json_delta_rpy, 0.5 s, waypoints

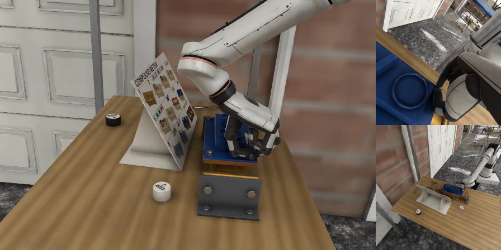R 424 -318 111, -8 0 -100, -99 11 8, 1, tips 23 52 155, 27 84 157, 10 64 89, -14 61 80, -31 59 73. Base. Camera 702 389 516, -14 -91 -40, -99 12 6

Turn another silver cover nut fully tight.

{"arm": {"position": {"x": 0.0, "y": 0.8, "z": 7.5}, "rotation": {"roll": -0.1, "pitch": -0.1, "yaw": -0.2}, "grip": 0.10, "thumb": {"thumb_x": 0.6, "thumb_y": -9.4, "thumb_z": 0.1}, "index": {"index_x": -1.8, "index_y": 7.9, "index_z": -1.0}, "middle": {"middle_x": 0.0, "middle_y": -2.0, "middle_z": 10.0}, "ring": {"ring_x": 0.0, "ring_y": -4.0, "ring_z": 5.0}, "little": {"little_x": 0.0, "little_y": -2.0, "little_z": 4.0}}, "base": {"forward": -0.3, "left": 0.0, "turn_left": 0.0}}
